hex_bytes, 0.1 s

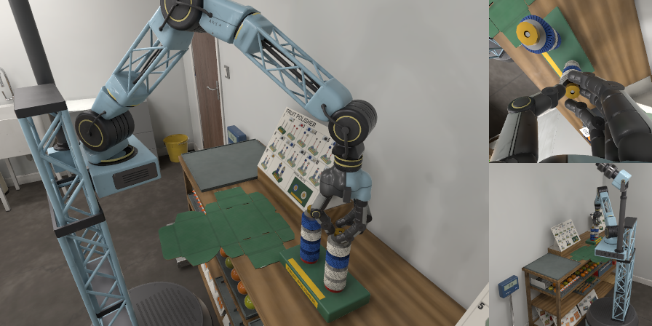R 211 503 607, -1 100 0, 98 1 -22, 24, tips 0 -21 174, 30 3 175, 0 27 178, -30 0 175. Base. Camera 740, -2 45 89, 100 5 0

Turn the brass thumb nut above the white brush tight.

8028018048037F8A35F238008008008008008008007EF7F9800800800800801802
